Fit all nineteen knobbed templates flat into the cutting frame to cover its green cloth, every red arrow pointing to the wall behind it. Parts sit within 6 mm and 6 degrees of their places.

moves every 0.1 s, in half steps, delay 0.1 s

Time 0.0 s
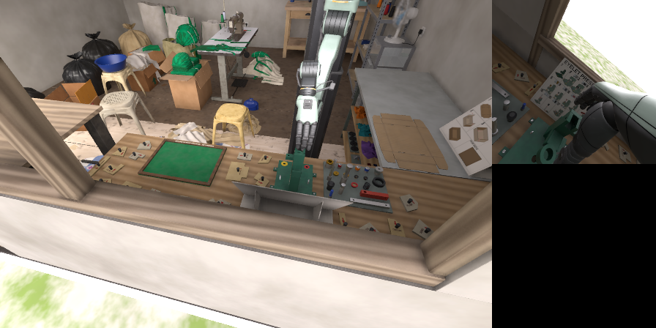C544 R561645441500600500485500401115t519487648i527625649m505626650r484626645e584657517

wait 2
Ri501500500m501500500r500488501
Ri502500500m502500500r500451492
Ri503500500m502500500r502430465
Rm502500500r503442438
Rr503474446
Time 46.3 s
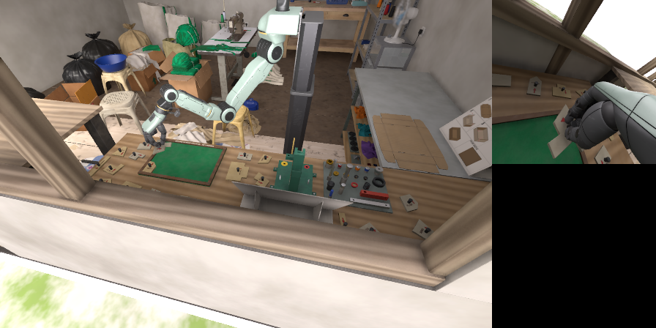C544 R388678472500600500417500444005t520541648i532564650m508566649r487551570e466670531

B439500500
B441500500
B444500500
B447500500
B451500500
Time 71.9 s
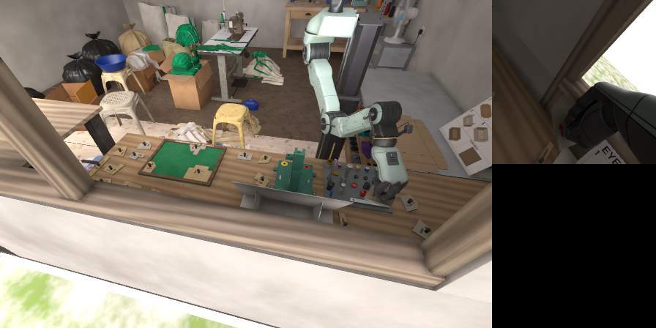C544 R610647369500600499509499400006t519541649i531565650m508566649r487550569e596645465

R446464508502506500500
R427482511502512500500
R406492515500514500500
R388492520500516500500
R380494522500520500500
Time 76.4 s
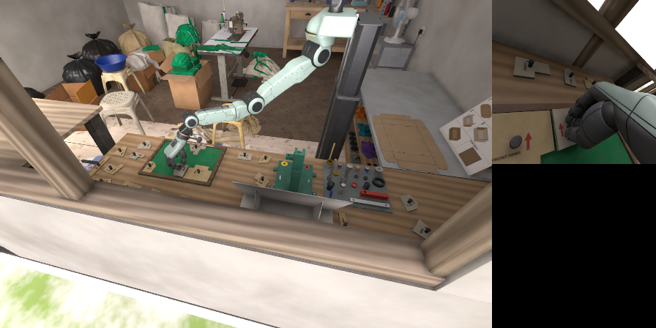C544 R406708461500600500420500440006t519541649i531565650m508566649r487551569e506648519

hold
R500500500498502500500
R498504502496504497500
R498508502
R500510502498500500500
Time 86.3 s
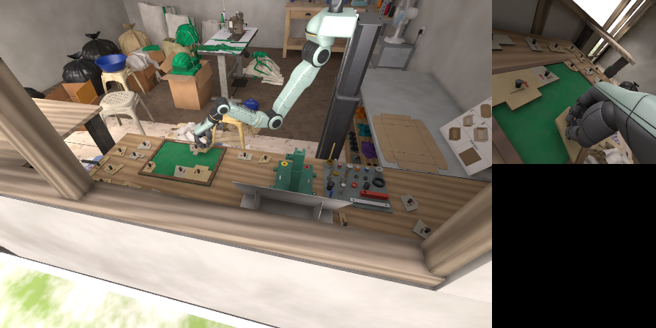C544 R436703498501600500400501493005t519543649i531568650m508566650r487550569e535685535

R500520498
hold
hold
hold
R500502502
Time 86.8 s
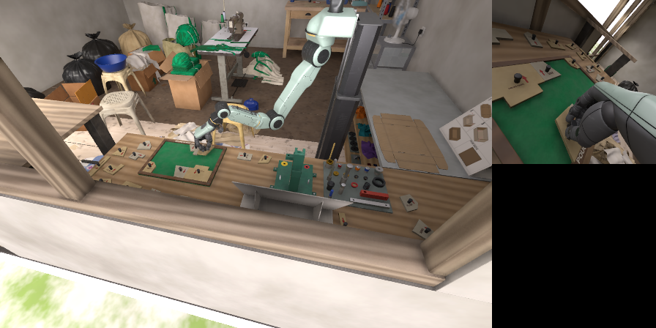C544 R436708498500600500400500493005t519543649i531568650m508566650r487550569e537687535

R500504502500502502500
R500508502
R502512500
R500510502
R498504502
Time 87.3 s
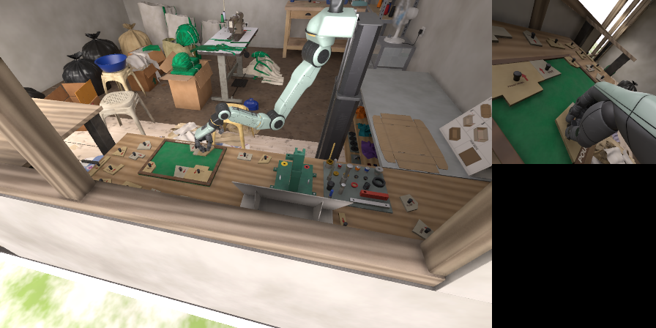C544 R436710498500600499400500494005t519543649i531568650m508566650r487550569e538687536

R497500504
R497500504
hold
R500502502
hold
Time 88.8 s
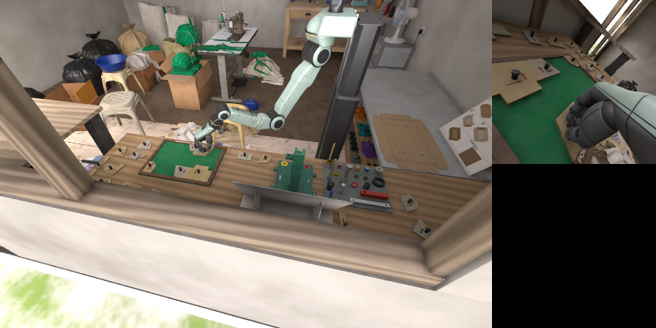C544 R435711499500600499400500494011t519540649i531571650m508570650r487550569e538688536

Rt500496500i500502500m500501500
R500498500t500497500m500501500r500500501
R500482500t500494500i501504500m500506500r500499505
R501458496t500497500i500505500r500499507
R502436488502496500500t500499500r500499507
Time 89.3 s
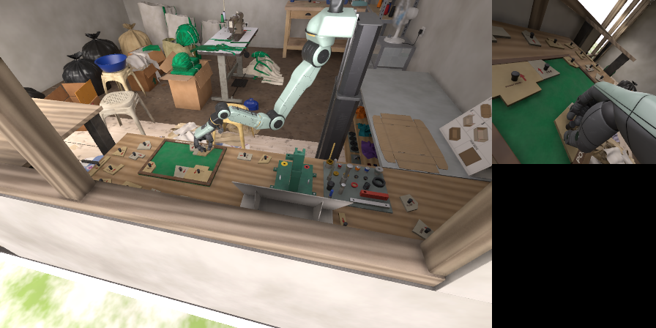C544 R435708499499600499400499494024t519533649i531576650m508575650r487550572e538687536

R504424476502490498500t500502500i500501500r500499505
R508410459500484498500r500499503
R510402445500478498500r500500502
R511398439500476500500
R512398437500476500500
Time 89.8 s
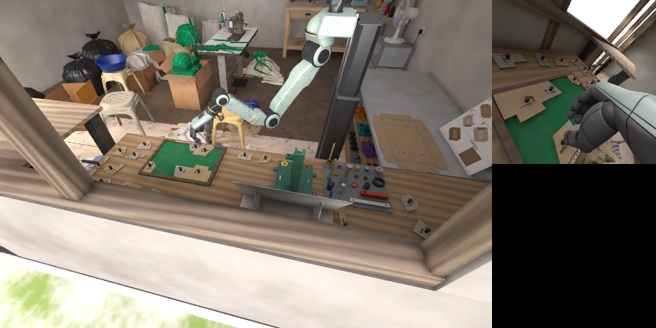C544 R437684489500600500402500480025t519534649i531578650m508578650r487549579e529680530

R512400435500474498500
R512400435500474498500
R512400435498476500500
R512402435498476500500
R511408439500478500500
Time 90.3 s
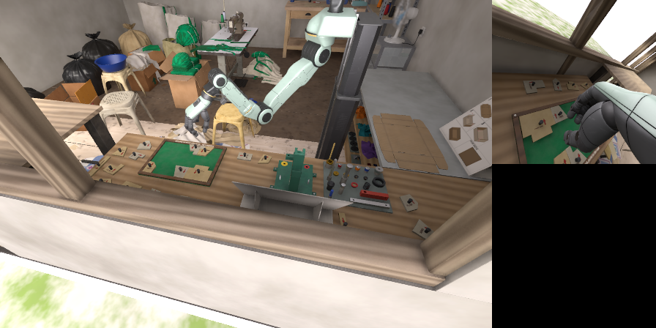C544 R440656471500600500409500458025t519534649i531578650m508578650r487549579e518664518

R510418447500480500500
R508436459498484500500
R506452471498488500500
R503474484
hold
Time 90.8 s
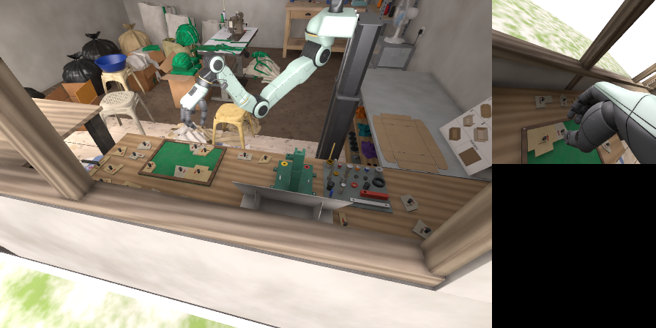C544 R443638459500600500417500444025t519534649i531578650m508578650r487549579e511648509

hold
R500500502500500500500
hold
R500500500 B496500501
B485500504
B471500508
B461500511
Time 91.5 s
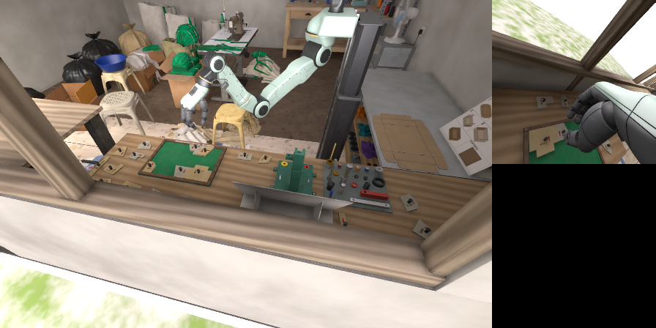C544 R445639457500600500417500444025t519534649i531578650m508578650r487549579e514647507

B458500512
B463500511
B474500508
B489500503
B498500503
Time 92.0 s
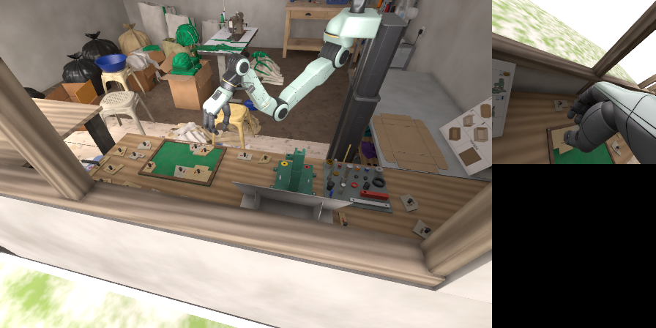C544 R470637446499600500420500441025t519534649i531578650m508578650r487549579e535647499

B501500508
B501500515
B500500521
R505498497 B500500527
B500500533
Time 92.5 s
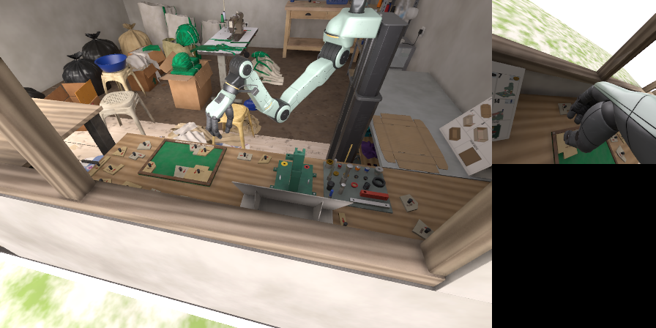C544 R474638440500600500422500437025t519534649i531578650m508578650r487549579e537647495

B500500538
B500500543
B500500548
R502500498 B500500553
B500500556
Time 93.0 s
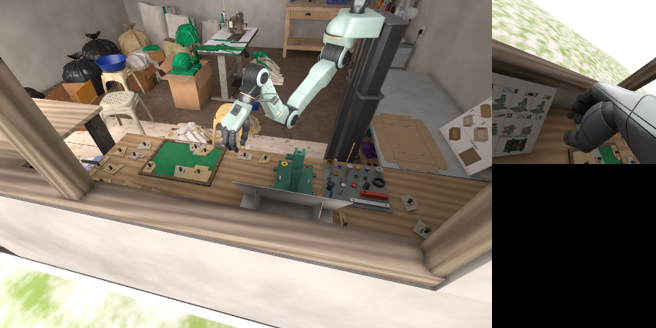C544 R492638417500600500433500426025t519534649i531578650m508578650r487549579e546647482

B500500559
B500500562
R502498500500498500500 B500500565
B500500567
B500500567
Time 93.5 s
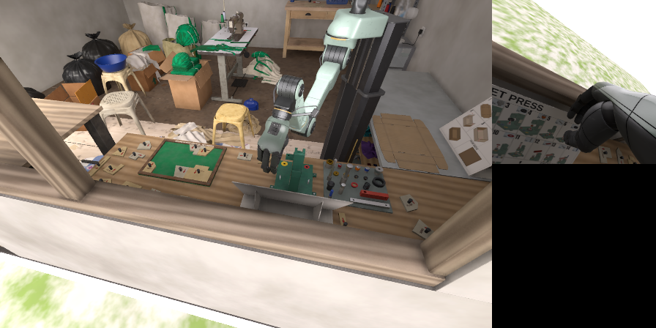C544 R526638389500600500452500412025t519534649i531578650m508578650r487549579e564647464

R500500500 B500500568
B500500568
B500500567
B500500566
B500500564
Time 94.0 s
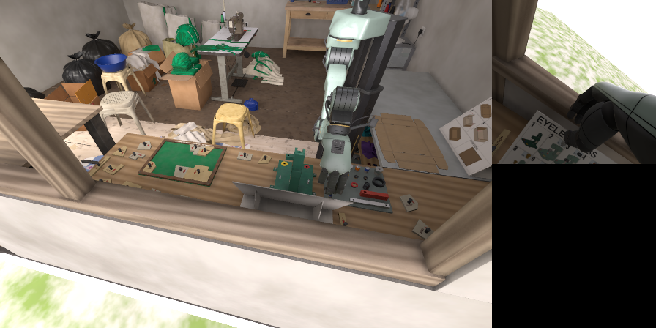C544 R571638367500600500477500403025t519534649i531578650m508578650r487549579e587647450

B500500562
B500500559
B500500556
B500500552
B500500548
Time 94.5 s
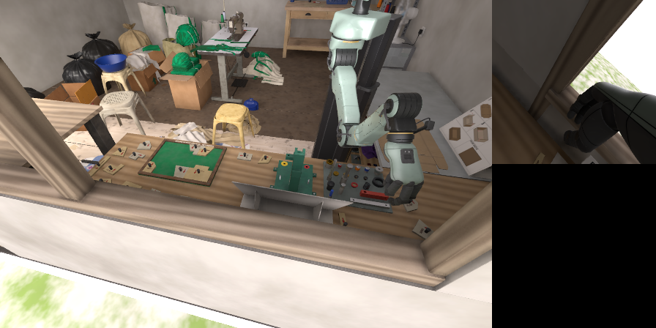C544 R615638359500600500501500400025t519534649i531578650m508578650r487549579e611647443

R498500502 B500500543
B500500538
B500500532
B500500527
R498500500 B500500521
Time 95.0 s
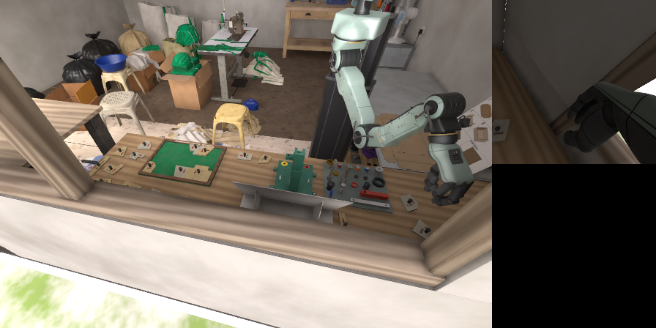C544 R645638359500600500516500401025t519534649i531578650m508578650r487549579e628647441

B500500515
R496498499500502500500 B500500508
hold
hold
R507518503500488500500
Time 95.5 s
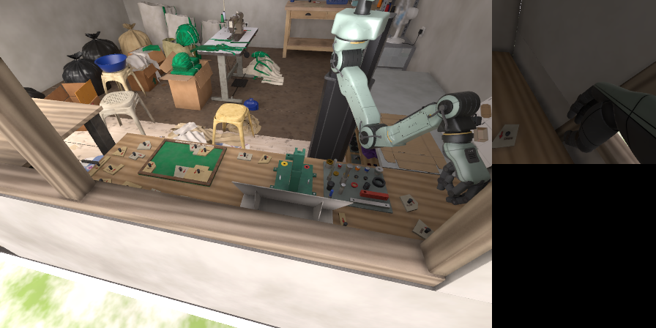C544 R654638360500600500521500402025t519534649i531578650m508578650r487549579e633647441

R519540506500474500500
R531564508500460500500
R539582509500448500500
R545596510500438498500
R549604511500434498500
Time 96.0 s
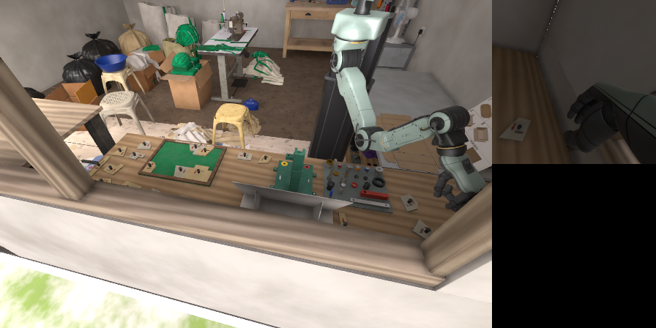C544 R660651361499600500548501412025t519534649i531578650m508578650r487549579e632654445

R550608513500432498500
R552610514500430498500
R550606513500432498500
R550600513500436498500
R546590513500442498500
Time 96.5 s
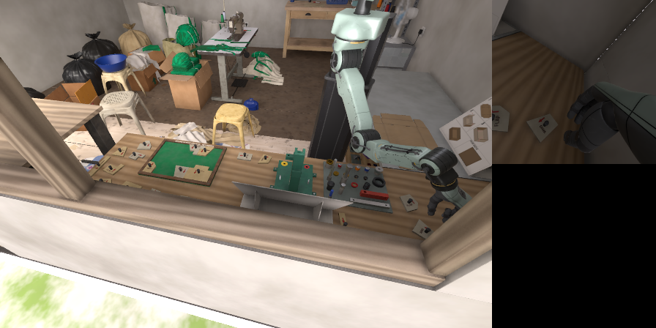C544 R674681365499600500591501459025t519534649i531578650m508578650r487549579e631660449

R539578509500450498500
R529560507500462498500
R519540506498474498500
R509520504498486500500
hold
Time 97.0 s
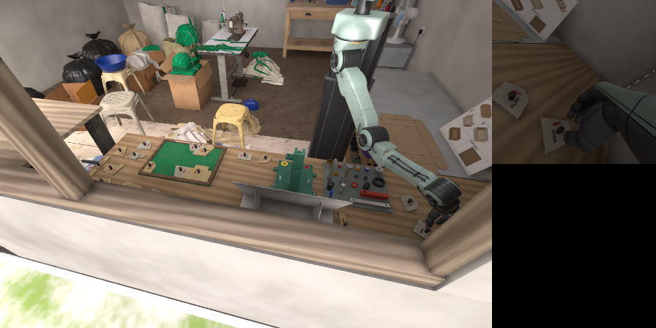C544 R683700367500600500600500501025t519534649i531578650m508578650r487549579e635653445

hold
hold
R497516504t500501500i500498499m500498499
R495532505t501502499i500497499
R495542505t501506499i500496499m500496499r500500498
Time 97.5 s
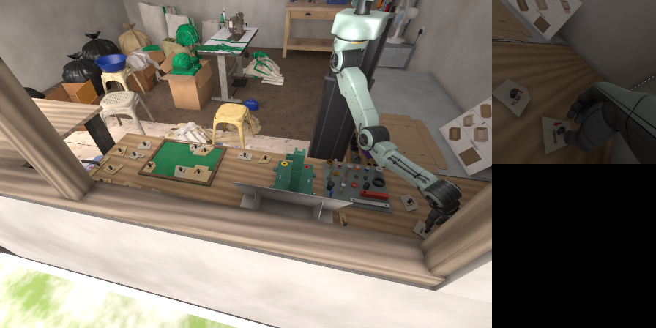C544 R684702368499600500600501503024t519534649i531577650m508578650r487549579e636653445

R497542504t501500500i500501500m501500500r500499500
R498536502t500502500i499500500m500499500r500500499
R500524500t499498501i500501501m500501501r500500501
R500512500t499500500m500499500
Rt500499500m500501500
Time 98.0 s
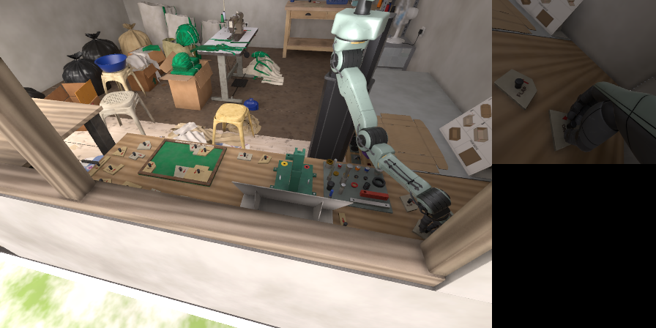C544 R683712368499600500600501503019t520537648i530576650m508575650r487549579e635655446

hold
Rt500501500i500497499m500498500
Rt500504500i500494499m500495500
Ri500495500
Rt500504500i500496500m500495500
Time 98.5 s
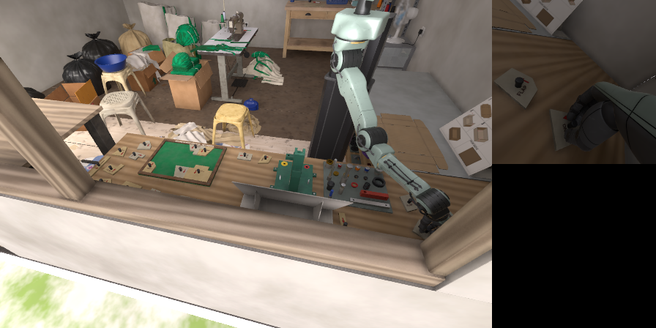C544 R683712368499600500600501503014t520539648i531572650m508572650r487549579e635655447

Rt500503500i500496500m500495500
Rt500503500i500495500m500495500
Rt500504500i500495500m500500499
Rt500502499i500500499m500499499
Rt500506498i499499499m500497498r500500497
